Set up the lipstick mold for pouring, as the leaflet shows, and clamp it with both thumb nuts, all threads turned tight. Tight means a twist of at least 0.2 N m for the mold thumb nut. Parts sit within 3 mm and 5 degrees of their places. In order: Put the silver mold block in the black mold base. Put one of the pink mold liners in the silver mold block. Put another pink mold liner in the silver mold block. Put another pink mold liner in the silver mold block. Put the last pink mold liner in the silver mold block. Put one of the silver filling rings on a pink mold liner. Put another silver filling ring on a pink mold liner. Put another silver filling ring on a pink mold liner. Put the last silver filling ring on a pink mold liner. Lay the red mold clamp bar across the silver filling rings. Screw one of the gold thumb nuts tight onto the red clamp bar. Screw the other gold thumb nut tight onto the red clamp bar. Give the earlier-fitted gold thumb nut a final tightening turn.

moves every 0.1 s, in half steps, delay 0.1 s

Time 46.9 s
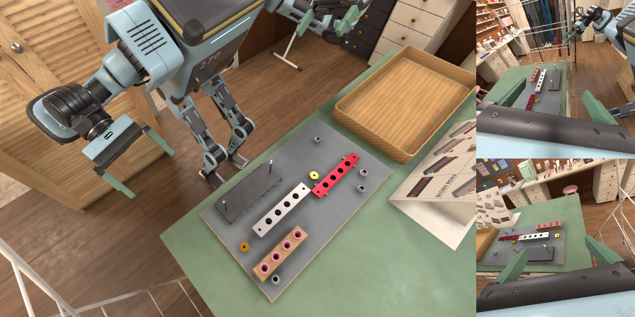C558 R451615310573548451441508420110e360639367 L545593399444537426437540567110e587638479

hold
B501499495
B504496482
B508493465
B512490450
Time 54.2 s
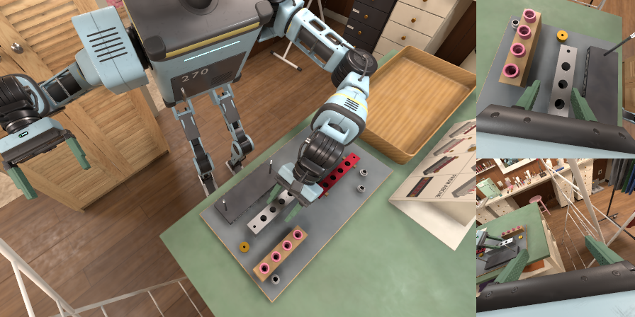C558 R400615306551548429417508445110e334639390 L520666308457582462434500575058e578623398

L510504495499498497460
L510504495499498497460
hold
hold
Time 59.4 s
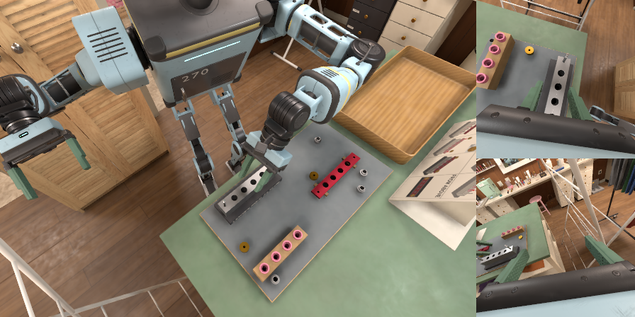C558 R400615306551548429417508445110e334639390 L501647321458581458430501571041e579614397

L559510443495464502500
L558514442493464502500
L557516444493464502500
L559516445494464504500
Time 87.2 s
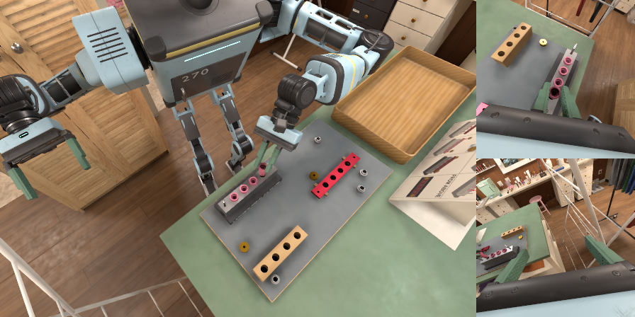C558 R400615306551548429417508445110e334639390 L509647332462574445417499556022e590616410

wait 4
L500500500501500498500
L500502500503500497500
L500502500504500495500
L500504500504500495500
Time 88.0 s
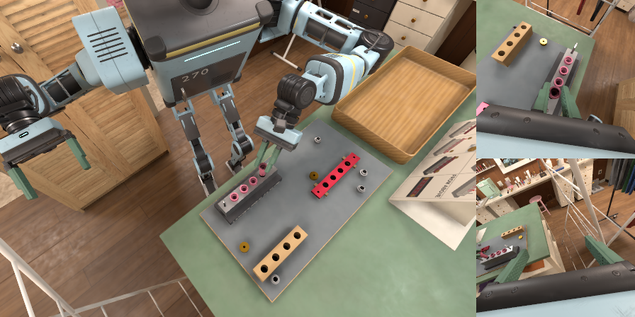C558 R400615306551548429417508445110e334639390 L509647332463575446417500556022e590616409

L499508502503500497500
L499510502503500499500
L500512500
L500512500
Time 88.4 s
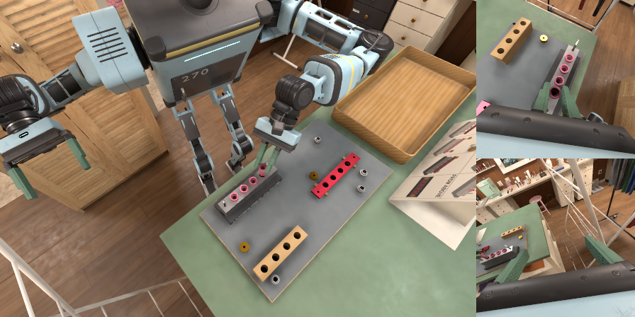C558 R400615306551548429417508445110e334639390 L509648332465578448417500556022e589615408

hold
hold
hold
L500512500
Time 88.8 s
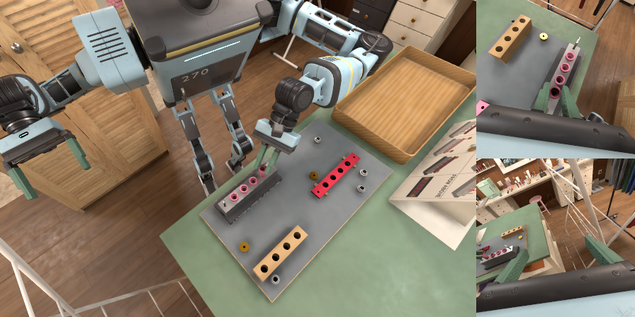C558 R400615306551548429417508445110e334639390 L509650332465578448417500556022e589616408

L500524500
L500530500
L502528501
L500520500
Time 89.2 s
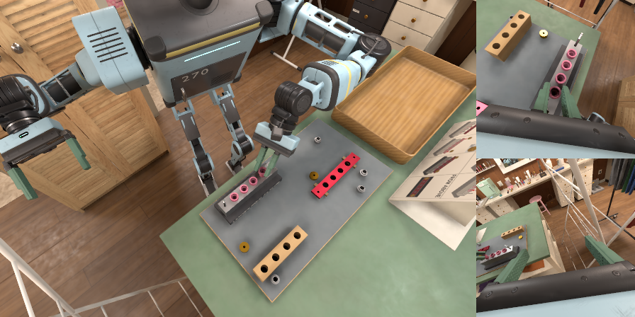C558 R400615306551548429417508445110e334639390 L509654332465578448417500556022e589619409

L500512500500500500511
hold
hold
hold
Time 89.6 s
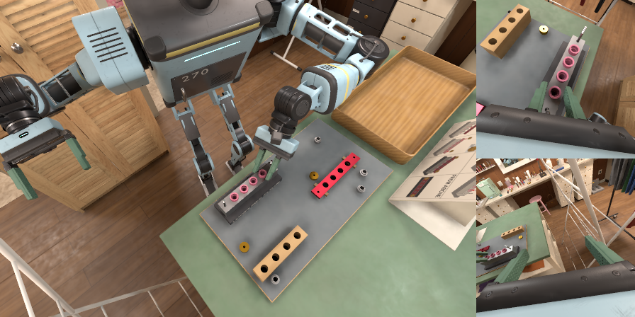C558 R400615306551548429417508445110e334639390 L509657332465578448417500556033e588621409

L500496500
L500482500
L503462499e503472497
L519444501500498500500
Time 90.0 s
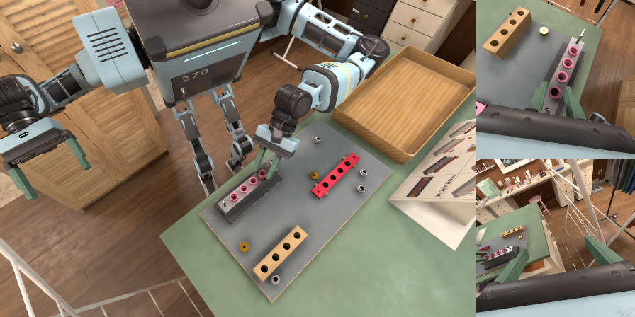C558 R400615306551548429417508445110e334639390 L510654332465578448417500556033e589620409

L541438505500494500507
L569464509500488500500
L592496511498484499500
L603516510498484499500
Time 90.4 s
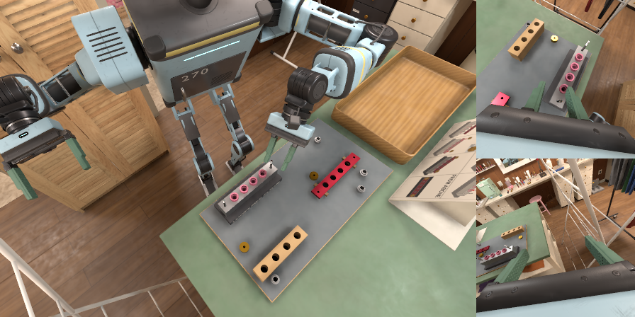C558 R400615306551548429417508445110e334639390 L521645333468578445414501551040e593613414

L601520510499484502500e531502571
L600522512499482502500
L602520512498482499500
L602522512498484499500
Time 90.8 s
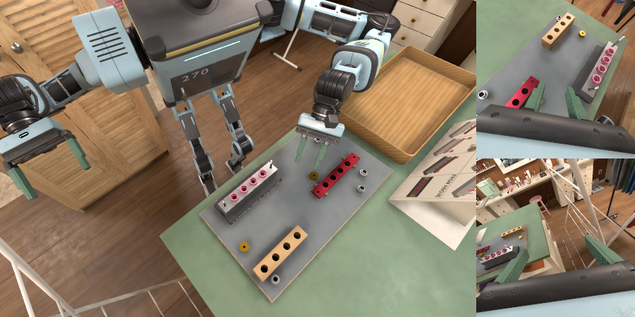C558 R400615306551548429417508445110e334639390 L543649335475577441408500540040e599614429

L600522512500484500500
L602522512500482500500
L602520512500482500500e509494550
L600520512497484501500e507494545
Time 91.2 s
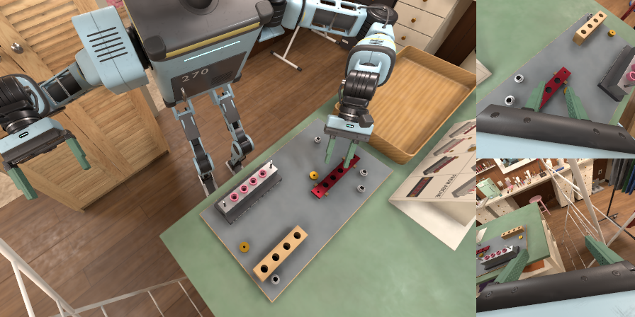C558 R400615306551548429417508445110e334639390 L565654337483576438404501528040e603615442

L598520511498484499500e504498540
L588522509500484500500
L569522509500488500500
L541522505
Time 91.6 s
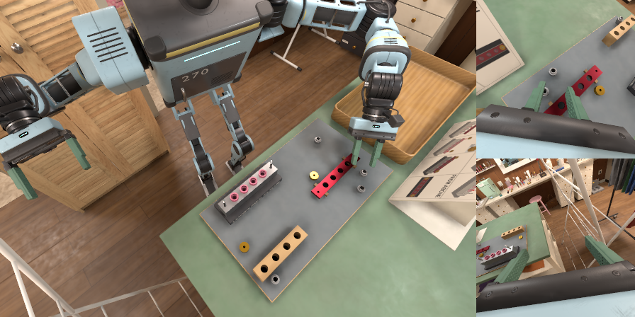C558 R400615306551548429417508445110e334639390 L585658339489576436401500516040e604615450

L516518502498498499500
L504512501500498500500
hold
L498500499
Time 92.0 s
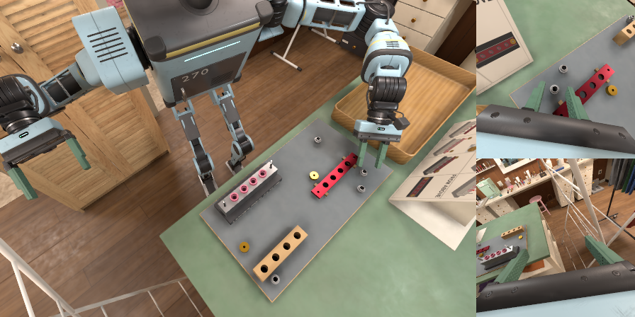C558 R400615306551548429417508445110e334639390 L589661340491576435401500514040e603616452

hold
hold
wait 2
L498510493
L496522488
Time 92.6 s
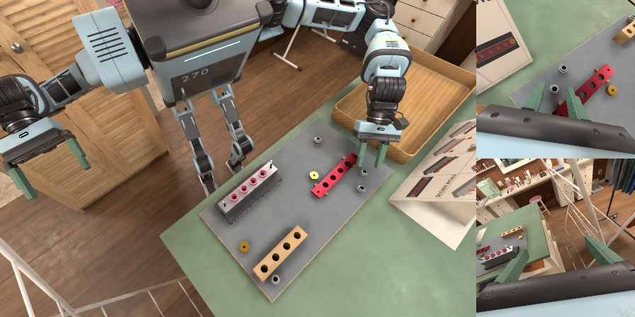C558 R400615306551548429417508445110e334639390 L588662340491576435401500514040e603616452

L496530488499500502500
L499532491
L500526494
L499516497
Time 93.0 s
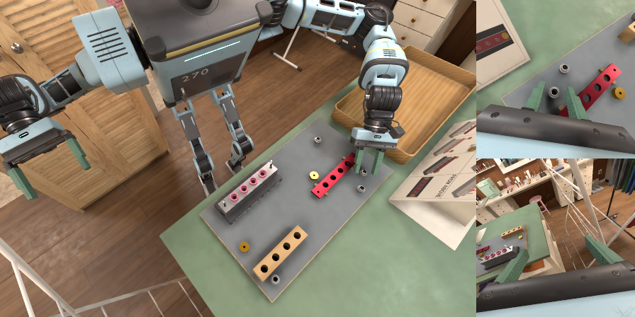C558 R400615306551548429417508445110e334639390 L588668337490575435401500514040e603619449

L500508500
hold
hold
L500498500500500500460
hold
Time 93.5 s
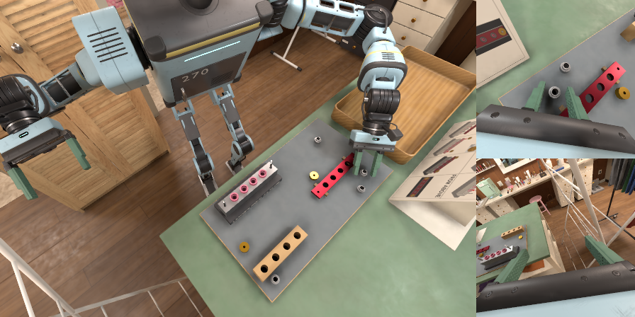C558 R400615306551548429417508445110e334639390 L588669337490575435401500514040e603620449

hold
hold
hold
hold
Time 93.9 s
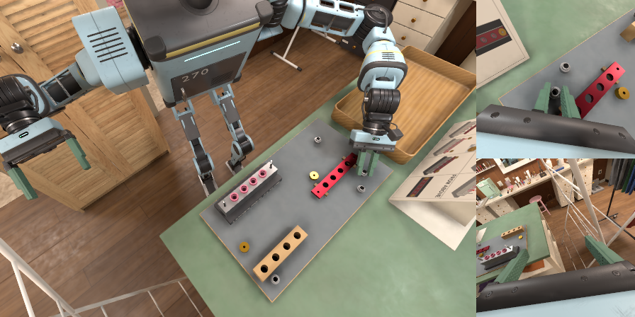C558 R400615306551548429417508445110e334639390 L588669337490575435401500514020e603619449

L500498500
L498480499
L491460497
L465446491
L436446483500502500500e500482472
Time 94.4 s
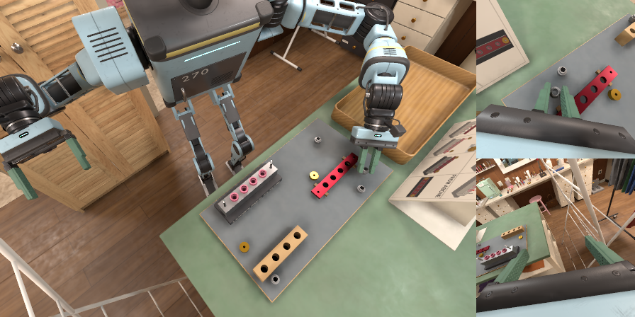C558 R400615306551548429417508445110e334639390 L586664337490575435401500514020e603618449

L413462476e497488461
L401480474500502500500
L396490474500504500500
L397488473
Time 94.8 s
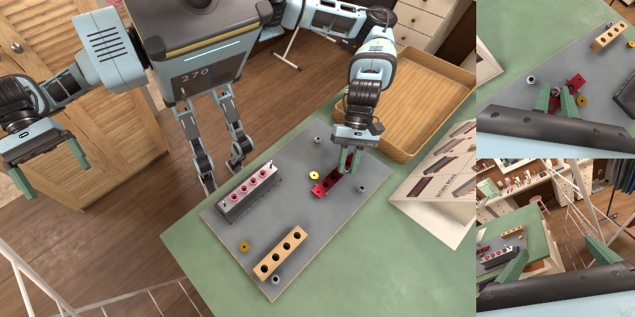C558 R400615306551548429417508445110e334639390 L567656332489575435401500516020e602616441

L395490474500502500500e480506428
L395490474500502500500e475504425
L396490474500504500500e470504425
L397490473
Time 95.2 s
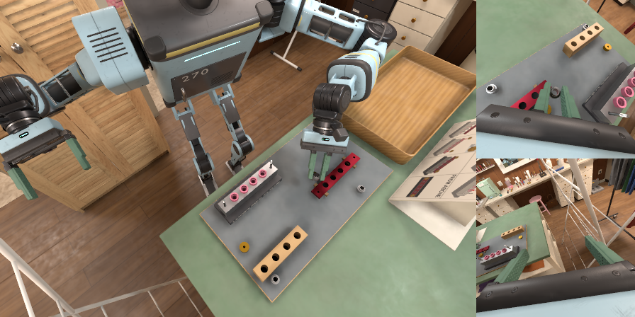C558 R400615306551548429417508445110e334639390 L544654326488575435402500518021e598618426

L395490474500504500500
L395488474
L395488474500502500500e444498420
L396490474500502500500e442494425
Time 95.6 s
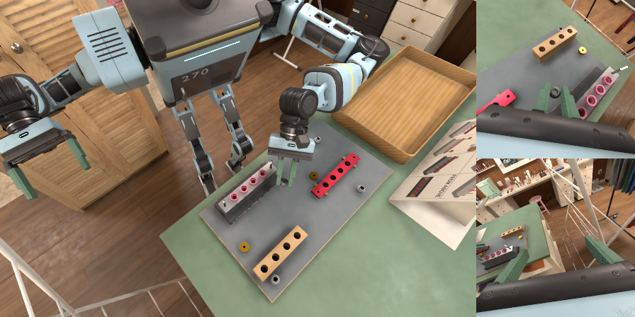C558 R400615306551548429417507445110e334639390 L521652321487575436402500520021e588620409

L396490474500504500500e436498430
L396490474e429496431
L406490476
L422492480498502499500
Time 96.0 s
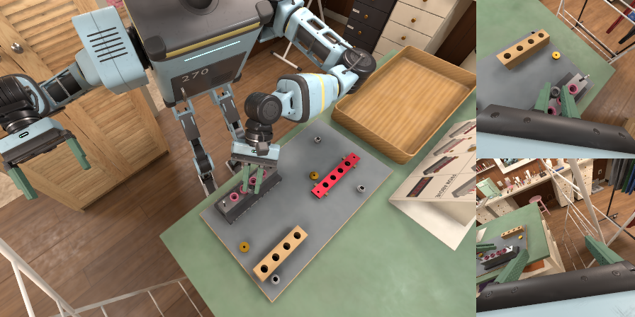C558 R400615306551548429417507445110e334639390 L499650316485576436402500522021e574619393

L449502488
L476510495
L494510498
L498504499
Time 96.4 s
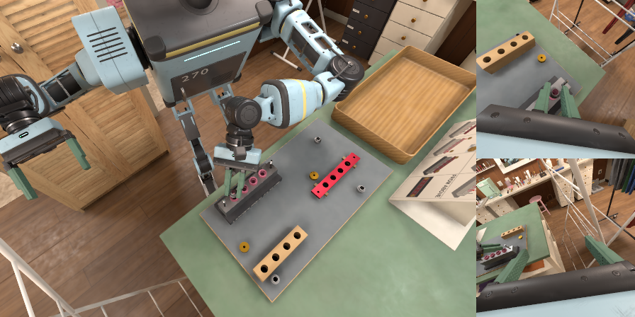C558 R400615306551548429417508445110e334639390 L490650313485575436403500523020e565619386

hold
hold
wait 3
L502506501
L503512503503500499500
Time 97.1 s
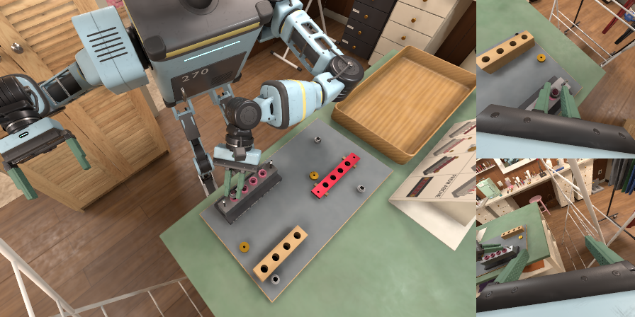C558 R400615306551548429417508445110e334639390 L490651313485575436403500523020e565619386

L501514503
L500512500500500500500
L500510500
L500508500
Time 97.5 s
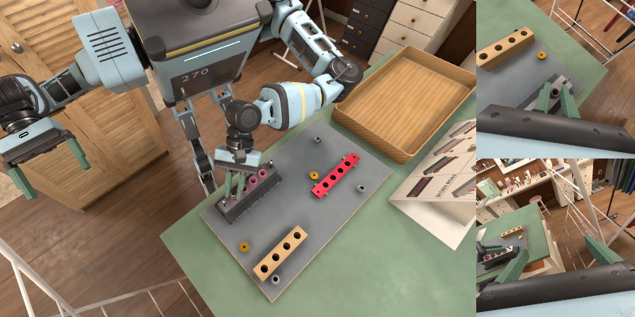C558 R400615306551548429417508445110e334639390 L490654314485576437403500523020e565621386

hold
L500502500
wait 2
L500500500500500500510
hold
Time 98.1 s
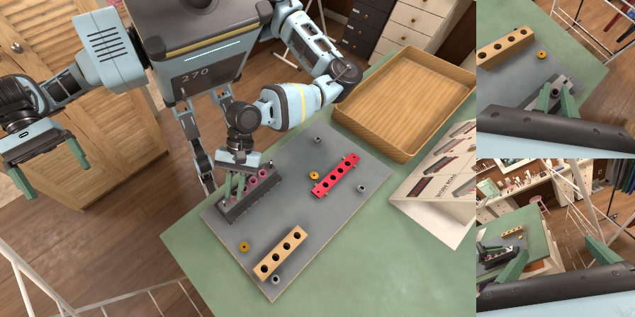C558 R400615306551548429417508445110e334639390 L490654314485576436403500523020e565621387

hold
hold
L500490500
L500472500
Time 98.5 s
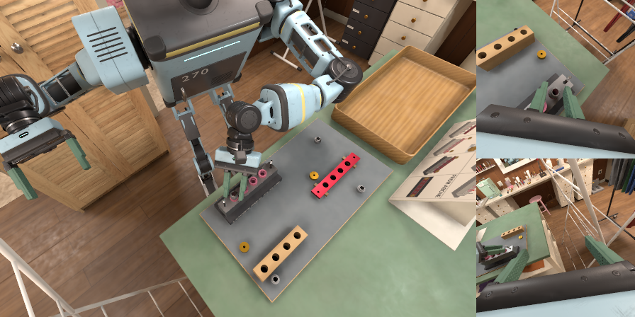C558 R400615306551548429417508445110e334639390 L490654314485576436403500523030e565621387

L515454501
L541446505
L569462510500498500509e550474531
L589492514e560490546
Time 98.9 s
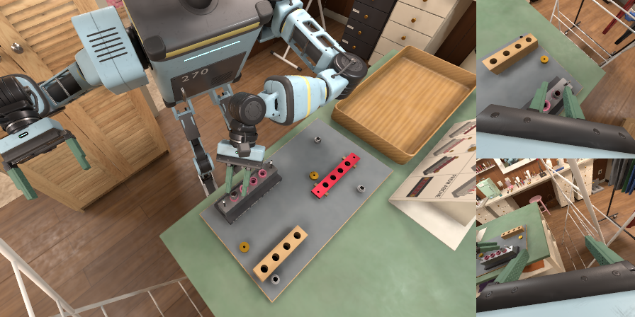C558 R400615306551548429417508445110e334639390 L494646314485576436403500523030e568617388

L598516513500498500500e564506558
L600522513502496501500
L601522514
L601522516500498500500
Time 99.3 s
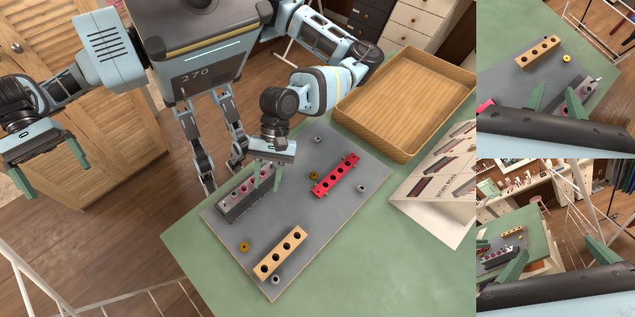C558 R400615306551548429417508445110e334639390 L517647317487576436402500520039e584617403

L601522516500498500500
L600522513500498500500e543500567
L600522513500496500500
L601522514
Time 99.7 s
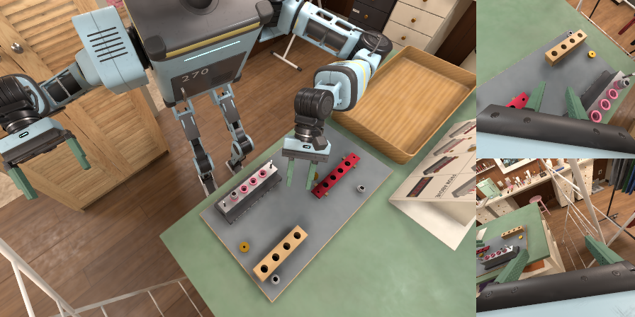C558 R400615306551548429417508445110e334639390 L536651320487576436402500519039e592618414

L601522516500498500500
L601520516500496500500
L599522515
L600522513500498500500e516496549
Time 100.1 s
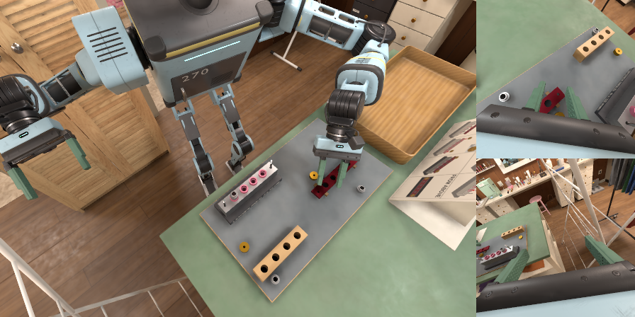C558 R400615306551548429417508445110e334639390 L558656323489576436401500517039e598619427

L593520513500498500500e513494541
L582516513e509496533
L562514510500498500500
L539510504
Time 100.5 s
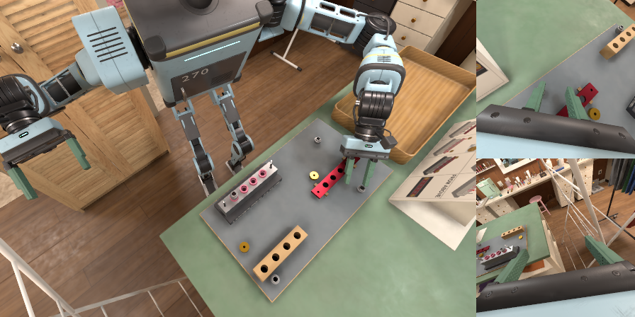C558 R400615306551548429417508445110e334639390 L578660325490576436401500516039e601618436

L520506503
L508500501
hold
hold
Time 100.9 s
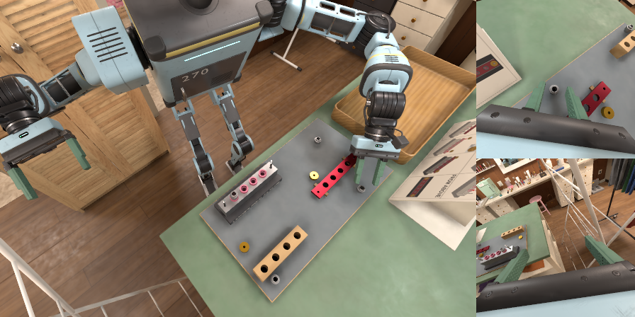C558 R400615306551548429417508445110e334639390 L583662326490576435401500515039e601619438

hold
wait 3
L498512495
L496522488500498500500
L496530488
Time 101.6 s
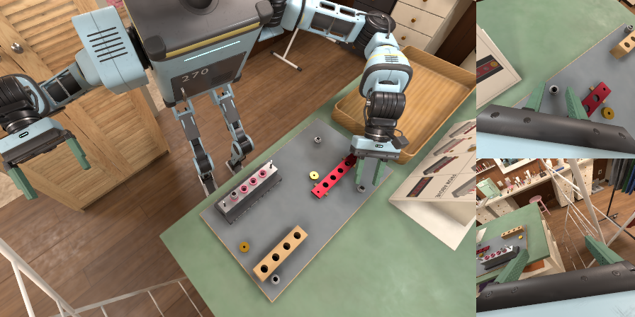C558 R400615306551548429417508445110e334639390 L583663325490576435401500515039e601620437

L499532491
L500528496
L501516498
L500508500
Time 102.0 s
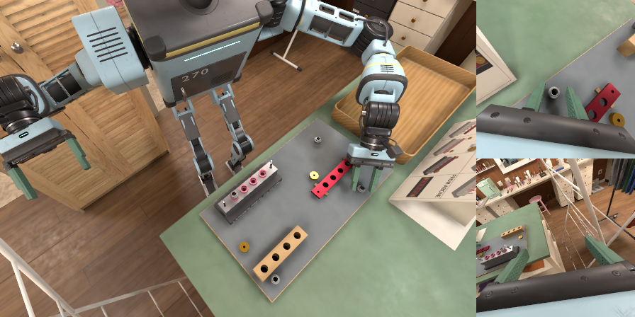C558 R400615306551548429417508445110e334639390 L583669324491576435401500514039e600622435

hold
hold
L500500500500500500460
hold
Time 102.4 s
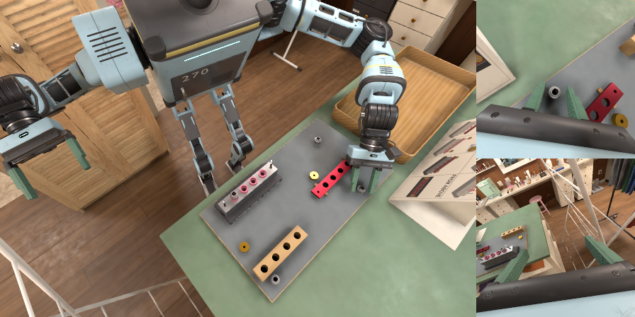C558 R400615306551548429417508445110e334639390 L583670323491576435401500514039e600622435

hold
hold
L500496500
L498480499
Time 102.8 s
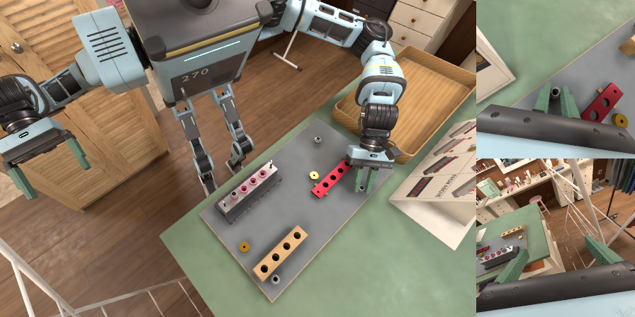C558 R400615306551548429417508445110e334639390 L583670323491576435401500514020e600622435

L492462499
L465450498
L436448495500502500500e500478483
L413462493
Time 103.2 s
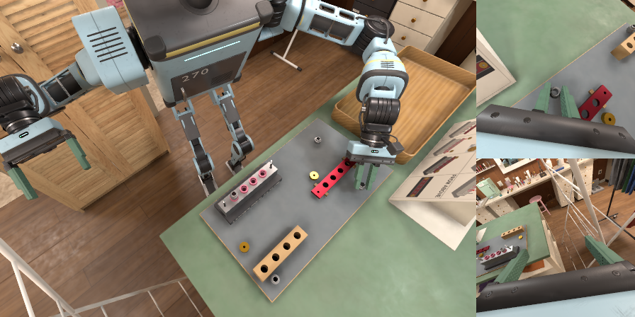C558 R400615306551548429417508445110e334639390 L579663323491576435401500514020e600620435

L400478493500504500500
L396488493
L396486493500504500500
L393486495e479500447
